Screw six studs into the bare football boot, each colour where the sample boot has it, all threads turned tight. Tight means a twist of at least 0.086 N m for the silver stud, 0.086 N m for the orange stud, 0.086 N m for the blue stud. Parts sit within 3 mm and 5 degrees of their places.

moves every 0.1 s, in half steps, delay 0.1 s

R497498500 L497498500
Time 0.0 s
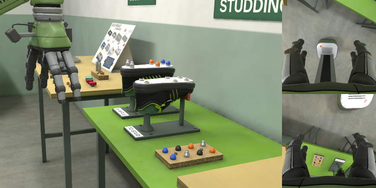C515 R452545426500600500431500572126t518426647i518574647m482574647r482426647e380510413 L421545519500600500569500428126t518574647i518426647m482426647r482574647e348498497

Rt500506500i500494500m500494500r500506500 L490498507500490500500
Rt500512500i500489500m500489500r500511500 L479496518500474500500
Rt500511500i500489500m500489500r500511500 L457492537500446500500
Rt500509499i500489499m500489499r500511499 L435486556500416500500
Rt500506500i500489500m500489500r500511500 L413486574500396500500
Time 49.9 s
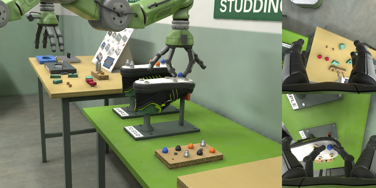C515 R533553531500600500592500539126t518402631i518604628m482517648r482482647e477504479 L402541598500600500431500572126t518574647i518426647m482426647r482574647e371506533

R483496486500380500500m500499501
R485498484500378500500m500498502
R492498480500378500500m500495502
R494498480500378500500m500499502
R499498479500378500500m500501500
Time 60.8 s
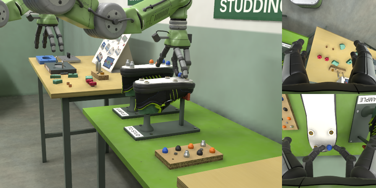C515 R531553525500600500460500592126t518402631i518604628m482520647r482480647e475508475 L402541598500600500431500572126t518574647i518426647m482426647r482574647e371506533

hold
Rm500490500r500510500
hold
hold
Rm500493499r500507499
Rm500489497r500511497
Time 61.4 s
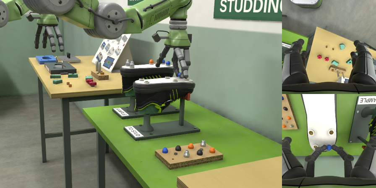C515 R531553525500600500460500592126t518402631i518604628m482514648r482487648e475508475 L402541598500600500431500572126t518574647i518426647m482426647r482574647e371506533

Rm500485495r500514494
Rm500482493r500517493
Rm500481492r500518492
Rr500519492
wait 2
R497498503500538500500
R496498510500576500500
R496498513501596499500
R499498510501592499500
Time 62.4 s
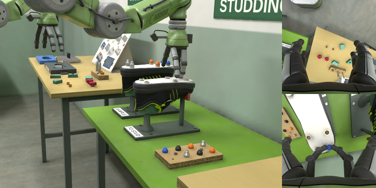C515 R530553527500600500502500600126t518402631i518604628m482513648r482487648e475508476 L402541598500600500431500572126t518574647i518426647m482426647r482574647e371506533

R503498506500560500500
R506498500500524500500
hold
hold
Rm500506500r500492500
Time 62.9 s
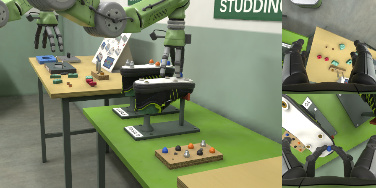C515 R530553528499600500528500596126t518402631i518604628m482512648r482488648e475508477 L402541598500600500431500572126t518574647i518426647m482426647r482574647e371506533

Rm500510500r500490500
Rm500510500r500491499
Rm500509500r500492500
Rm500501499r500498499
Rm500498499r500501500
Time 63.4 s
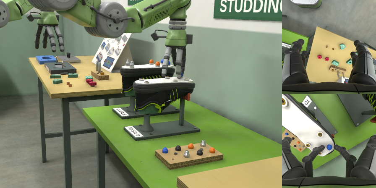C515 R531553528500600500528500596126t518402631i518604628m482523648r482478647e475508476 L402541598500600500431500572126t518574647i518426647m482426647r482574647e371506533

hold
R497498497r500502500
hold
Rm500499500
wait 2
R497486497t500528515i500465519
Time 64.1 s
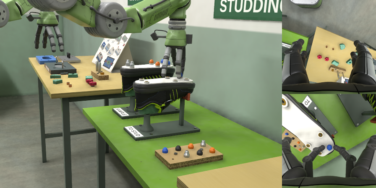C515 R531553528500600500528500596126t518402631i518604628m482520647r482480647e475508476 L402541598500600500431500572126t518574647i518426647m482426647r482574647e371506533

R499472493t500537516i500459519
R506460475500498500500t500533512i500464514
R512460449500490500500t500520503i500481503
R519472417500470500500t500514500i500487500
R525488391500448500500t500514500i500488500
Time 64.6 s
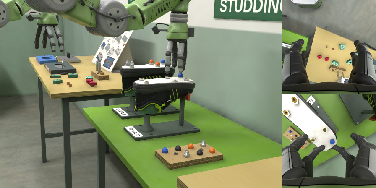C515 R532546521500600501523499597105t518441647i518562647m482520647r482480647e476508472 L402541598500600500431500572126t518574647i518426647m482426647r482574647e371506533

R529498379499428501500t500516500i500488500
R530500374499414501500t500515500i500487500
R532500376499406501500t500512500i500487500
R533502377499406499500t500512500i500488500
R536510383499406499500t500512500i500488500
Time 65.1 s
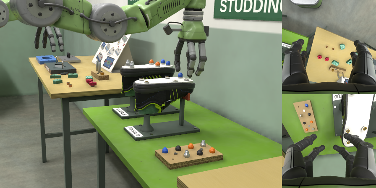C515 R541545491500600501455499590064t518463647i518543646m482520647r482480647e476509455 L402541598500600500431500572126t518574647i518426647m482426647r482574647e371506533

R537524387499406499500t500512500i500488500
R536544397497406500500t500512500i500488500
R533564408497408500500t500505500i500488500
R530582428500408500500t500504500i500488500
R527594448501406499500t500503499i500496499m500495498r500506498
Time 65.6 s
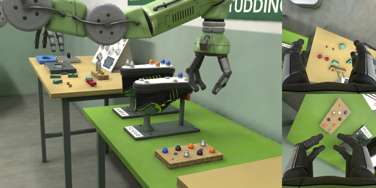C515 R550556464499600500404499528031t518479647i518526646m482520647r482480647e479511444 L402541598500600500431500572126t518574647i518426647m482426647r482574647e371506533

R521602468500406497500t500502500i500499500m500500499r500501500
R517604483500408497500i500499500m500499500r500501500
R513596496500412497500i500497501m500502501r500498501
R510584501500420497500r500498500
R506562506500438497500i500498500m500501500
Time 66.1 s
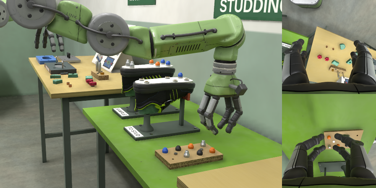C515 R556581458499600500413499450024t518481647i518521647m482519647r482482647e481515442 L402541598500600500431500572126t518574647i518426647m482426647r482574647e371506533

R503540506500460497500
R500518503500480497500
hold
hold
hold
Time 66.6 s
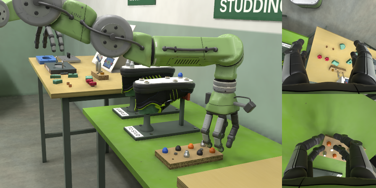C515 R557589459500600499429499430023t518481647i518520647m482519646r482480647e482516442 L402541598500600500431500572126t518574647i518426647m482426647r482574647e371506533

hold
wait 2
R499498501
R497498503
hold
hold
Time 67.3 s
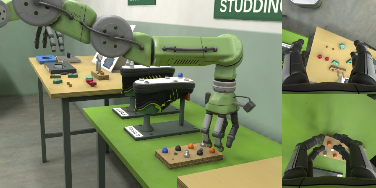C515 R556589459500600499429499430023t518481647i518520647m482519646r482480647e482516442 L402541598500600500431500572126t518574647i518426647m482426647r482574647e371506533

hold
R499500499
R497504500
R497508500
R497512503
R497514503
R494514503501500499500
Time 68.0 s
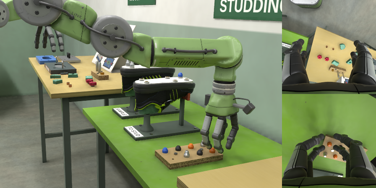C515 R557592460500600499429499430023t518481647i518520647m482519646r482480647e482516443 L402541598500600500431500572126t518574647i518426647m482426647r482574647e371506533

R496510501
R497508500
hold
hold
hold
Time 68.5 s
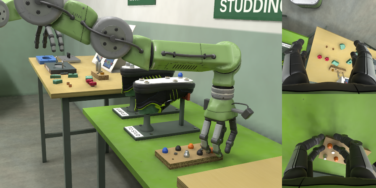C515 R556594460500600500429500430023t518481647i518520647m482519646r482480647e482517443 L402541598500600500431500572126t518574647i518426647m482426647r482574647e371506533

hold
Rt500505500i500495500m500495500r500505500
hold
Rt500505500i500495500r500505500
Rt500505500i500495500m500495500r500505500
Rt500505500i500495500m500499500r500505500
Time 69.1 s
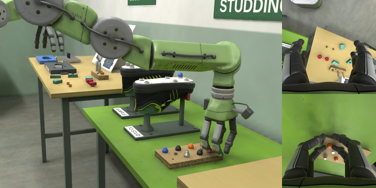C515 R556594460500600500429500430012t518487647i518514647m482515647r482486647e482517443 L402541598500600500431500572126t518574647i518426647m482426647r482574647e371506533

Rt500505500i500495500m500501500r500505500
Rt500505500i500495500m500501500r500501500
Rt500505500i500495500
Rt500505500i500495500r500499499
Rt500501499i500498499m500496499r500504499
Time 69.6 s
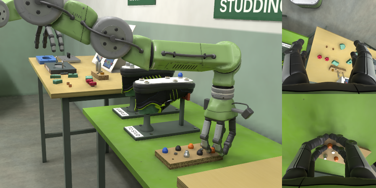C515 R556594460500600500429500430000t518494647i518508647m482517647r482487647e482517443 L402541598500600500431500572126t518574647i518426647m482426647r482574647e371506533

R497492500t500504497i500493496m500490496r500510496
R497480500t500502498i500496497m500493498r500507498
R497458500500498500500m500494498r500506498
R499434499500494500500
R500410503500482500500
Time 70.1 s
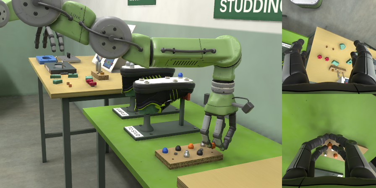C515 R556586460501600500430500429000t518494646i518507646m482515647r482489647e481516442 L402541598500600500431500572126t518574647i518426647m482426647r482574647e371506533

R499396507500464500500
R497390517499444501500
R496388527499428501500
R488392540499420501500
R480396556500418503500
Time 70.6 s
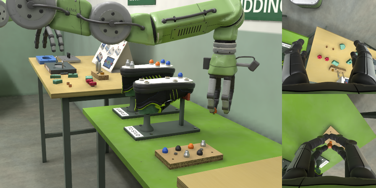C515 R556559466501600500473500404000t518494646i518507646m482515647r482489647e481506445 L402541598500600500431500572126t518574647i518426647m482426647r482574647e371506533

R470410572500418503500
R460428587500418500500
R451452599500418500500
R446474607501420501500
R444490609500420503500
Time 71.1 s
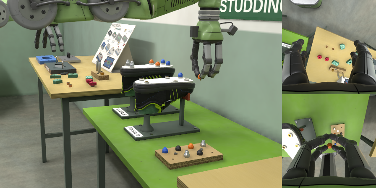C515 R546544489500600500543500410000t518494646i518507646m482515647r482489647e477495455 L402541598500600500431500572126t518574647i518426647m482426647r482574647e371506533

R443496610500418500500
R444500603500420500500
R446504590501424501500
R457510568501438501500
R474516539503458500500
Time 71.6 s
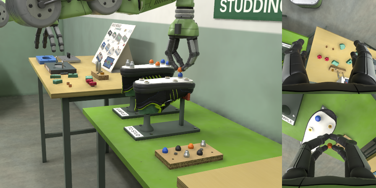C515 R532544513500600499590500457000t518494646i518507646m482515647r482489647e472492467 L402541598500600500431500572126t518574647i518426647m482426647r482574647e371506533

R487516515503476500500
R494510503
R499502499500498500500
R500498497
hold
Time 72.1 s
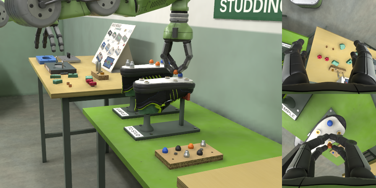C515 R531547516500600500594500467000t518494646i518507646m482515647r482489647e471493468 L402541598500600500431500572126t518574647i518426647m482426647r482574647e371506533

hold
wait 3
R499498496
hold
R499500496
hold
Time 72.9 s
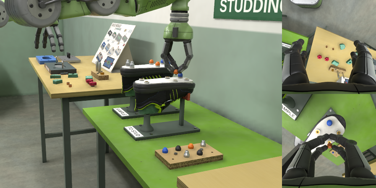C515 R531547516500600500594500467000t518494646i518507646m482515647r482489647e471493467 L402541598500600500431500572126t518574647i518426647m482426647r482574647e371506533

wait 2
R497500497
R496504496
R496508496
R497512494
R497514494
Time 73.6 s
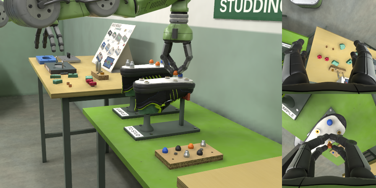C515 R531548515500600500594500467000t518494646i518507646m482515647r482489647e471494467 L402541598500600500431500572126t518574647i518426647m482426647r482574647e371506533

R497514497
R497510497
R497506497
hold
R499504499
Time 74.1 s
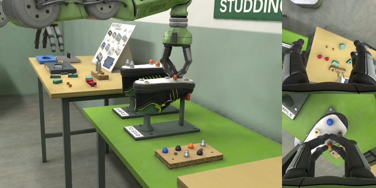C515 R530551515500600500594500467000t518494646i518507646m482514646r482490646e470496467 L402541598500600500431500572126t518574647i518426647m482426647r482574647e371506533

hold
hold
R503504497500524500500
R507504496500550500500
R510504493500582500500
R513504490500606500500
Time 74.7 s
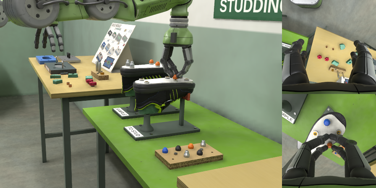C515 R531551514500600500584500446000t518494646i518507646m482514646r482489646e471497467 L402541598500600500431500572126t518574647i518426647m482426647r482574647e371506533

R514504486500618500500
R511504483501620499500m500496499
R506504480501620499500
R502504479499620499500
R499504479499622501500
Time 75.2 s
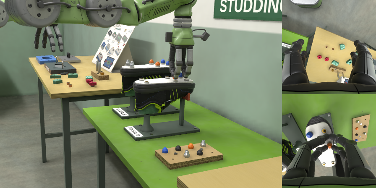C515 R533551511500600500498500400000t518494646i518507646m482514646r482489646e473502465 L402541598500600500431500572126t518574647i518426647m482426647r482574647e371506533

R494504480500622500500
R489504480500620500500
R486504483497620500500
R483504486499620501500
R480504489499620501500
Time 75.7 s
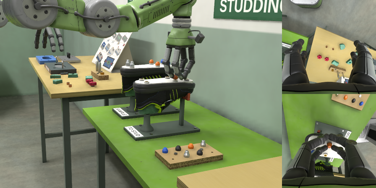C515 R532551508500600500412500453000t518494646i518507646m482513646r482489646e471509463 L402541598500600500431500572126t518574647i518426647m482426647r482574647e371506533

R479504493499620501500
R480504497499622501500e491516503
R479504501499622501500e491506503
R479504504499620501500e490500504
R482504510499620501500e496502507
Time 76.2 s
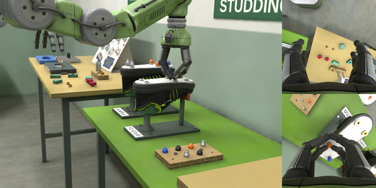C515 R528551508500600500416500554000t518494646i518507646m482513646r482488647e468512463 L402541598500600500431500572126t518574647i518426647m482426647r482574647e371506533

R484504513500620503500e499502510
R487504515500620503500e500500508
R490504516500620503500e501498510
R494504517499620501500
R498504518500620500500
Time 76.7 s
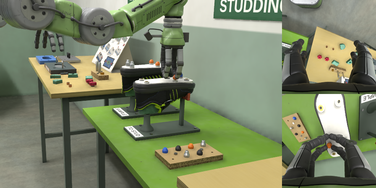C515 R526551511500600500505500600000t518494646i518507646m482513646r482488646e468512465 L402541598500600500431500572126t518574647i518426647m482426647r482574647e371506533

R503504517501622501500e511504514
R504504516501622501500e511498511
R508504514501620501500
R511504511501616501500
R510504507501596501500
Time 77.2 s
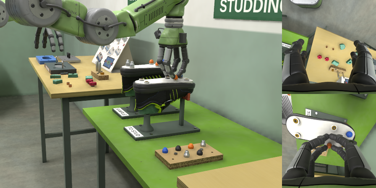C515 R528551515500600500590500544000t518494646i518507646m482513646r482488646e471512469 L402541598500600500431500572126t518574647i518426647m482426647r482574647e371506533

R507504504500572500500
R503504503500540500500
hold
R499504501503502500500
hold
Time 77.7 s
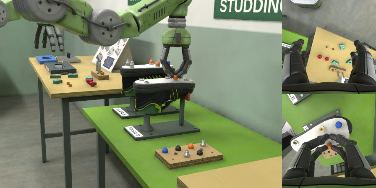C515 R529551515500600499600500502000t518494646i518507646m482513646r482488646e473513469 L402541598500600500431500572126t518574647i518426647m482426647r482574647e371506533

hold
Rt500488501i500509501m500508500r500492500
Rt500486501i500508500m500507499r500493499
Rt500477505i500516505
Rt500475504i500516504m500505500r500494500
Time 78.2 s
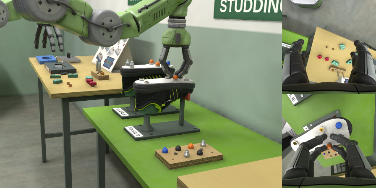C515 R529552516500600500600500502015t518483647i518513646m482518645r482483646e473513469 L402541598500600500431500572126t518574647i518426647m482426647r482574647e371506533

Rt500475502i500516503m500502501r500497501
Rt500474499i500516502m500500501r500499501
Rt500474497i500516501m500499501
Rt500474495i500517500
Rt500475492i500517499
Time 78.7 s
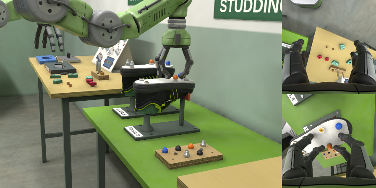C515 R529552516500600500600500502079t518442649i518538651m482520646r482480647e472513469 L402541598500600500431500572126t518574647i518426647m482426647r482574647e371506533

Rt500478492i500517499
Rt500484494i500517498
Rt500490496i500517497
R497496497500496500500t500490495i500521494
R494494497500476500500t500491495i500520493
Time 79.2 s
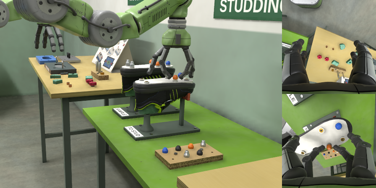C515 R529552516500600500600500503126t518415639i518563649m482520646r482480647e472513469 L402541598500600500431500572126t518574647i518426647m482426647r482574647e371506533

R490492496500452500500t500492496i500520492
R486490494500420500500t500494497i500519490
R483490491500396500500t500494497i500517491
R483490489500384500500t500493495i500513492
R486492486500380500500t500493494i500509494
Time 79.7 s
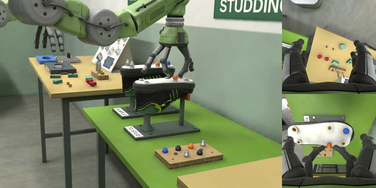C515 R527550515500600500580500560126t518402633i518592636m482520646r482480647e470512467 L402541598500600500431500572126t518574647i518426647m482426647r482574647e371506533

R490494482500380500500t500496496i500508494
R493498479500382500500
R497500480500382500500t500501500i500505496
R500500480500380500500t500501501i500503498
R504498482500380500500t500502501
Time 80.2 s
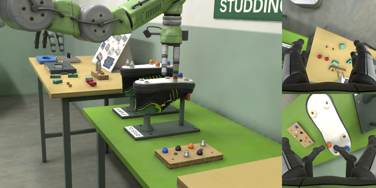C515 R525549511500600501486499599126t518398629i518602629m482520646r482480647e467509464 L402541598500600500431500572126t518574647i518426647m482426647r482574647e371506533

R507498482500382500500t500503502
R510498484499382499500
R513498487499382499500t500502501
R514498492500382500500
R517498494500382500500
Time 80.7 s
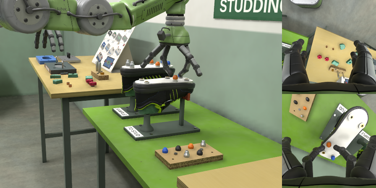C515 R528549507500600500407500537126t518401631i518604628m482520646r482480647e468503462 L402541598500600500431500572126t518574647i518426647m482426647r482574647e371506533

R516498499500380500500
R516498501500380500500
R514500506500382500500
R514498509501382499500
R508498511501382499500
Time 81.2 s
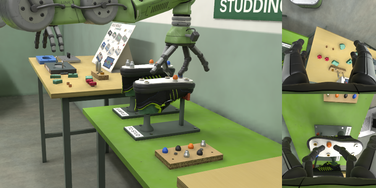C515 R532550508499600499422499437126t518401631i518604628m482520646r482480647e471497463 L402541598500600500431500572126t518574647i518426647m482426647r482574647e371506533

R506498514501382499500
R504496516501382499500e510492513 Le503498503
R500498517500382500500e507494513
R496500516500382500500e504502513 Le501498501
R493502516500380500500e501496510
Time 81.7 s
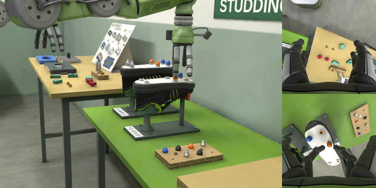C515 R534549512500600499516499401126t518401631i518604628m482520646r482480647e472493466 L402541598500600500431500572126t518574647i518426647m482426647r482574647e371505533

R489508511500380500500e499504507
R487508510501386499500e496502504
R486510506501404501500e494502503
R490506504501430501500
R493506501500462500500
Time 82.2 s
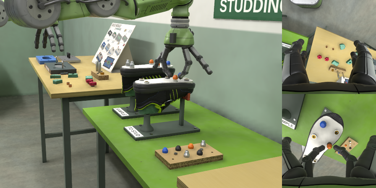C515 R531551515500600500590500457126t518401631i518604628m482520646r482480647e471494467 L402541598500600500431500572126t518574647i518426647m482426647r482574647e371505533

hold
hold
hold
Rm500490500r500510500
hold
Rm500491500
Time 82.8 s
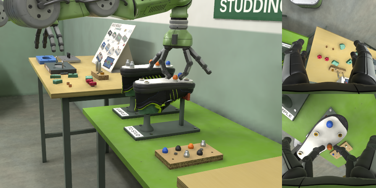C515 R531552516500600500594500466126t518401631i518604628m482517647r482484647e470494467 L402541598500600500431500572126t518574647i518426647m482426647r482574647e371505533

Rm500490499r500505500
Rm500487498r500509498
Rm500486497r500512497
Rm500484495r500515495
Rm500481492r500517493
Rr500519492
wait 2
R500500497500522500500
